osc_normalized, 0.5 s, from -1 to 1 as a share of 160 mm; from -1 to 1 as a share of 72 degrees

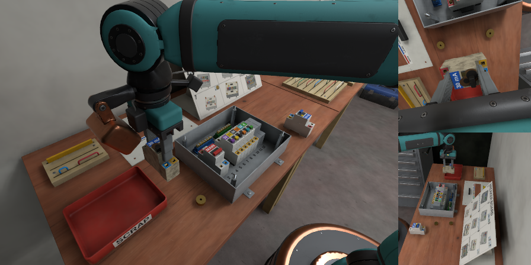R 685 137 155, 0 0 -100, -94 35 0, 44. Base. Camera 488 373 460, 31 -69 -66, -90 -43 3

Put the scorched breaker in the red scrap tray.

[0.308, 0.501, -0.238, -0.001, 0.001, 0.000, 0.38, 0.000, 0.000, 0.000]
